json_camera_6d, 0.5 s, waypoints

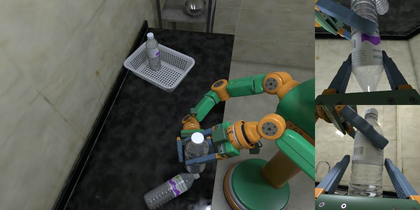R 115 154 640, -7 36 -93, -99 6 10, 80. L 93 132 619, -72 37 59, -3 83 -55, 57. Camera 906, -11 -55 -83
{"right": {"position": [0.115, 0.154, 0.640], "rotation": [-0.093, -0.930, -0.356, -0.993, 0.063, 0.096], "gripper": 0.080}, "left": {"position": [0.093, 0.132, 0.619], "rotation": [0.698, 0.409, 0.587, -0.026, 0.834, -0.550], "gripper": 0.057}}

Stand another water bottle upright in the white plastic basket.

{"right": {"position": [0.120, 0.131, 0.699], "rotation": [-0.098, -0.915, -0.391, -0.993, 0.064, 0.101], "gripper": 0.080}, "left": {"position": [0.094, 0.126, 0.620], "rotation": [0.691, 0.457, 0.560, -0.111, 0.833, -0.542], "gripper": 0.045}}
